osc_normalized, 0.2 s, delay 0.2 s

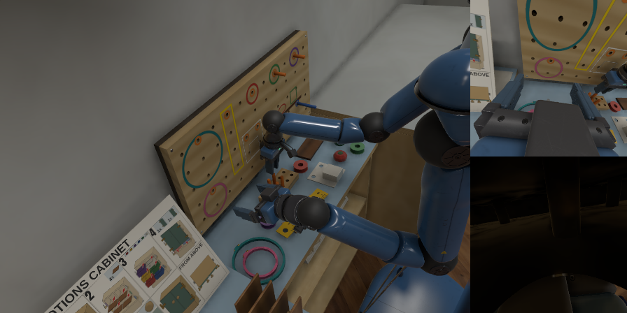R 625 16 112, 14 0 -99, 1 -100 0, 25. L 507 303 276, 93 -10 -35, -10 -99 0, 94. Base. Camera 37 819 1016, 53 -56 -64, -80 -57 -17

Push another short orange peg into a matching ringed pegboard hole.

[-0.007, 0.001, -0.038, 0.000, 0.000, 0.000, 0.47, 0.000, 0.000, 0.000, 0.000, 0.000, 0.000, -1.00, 0.000, 0.000, 0.000]
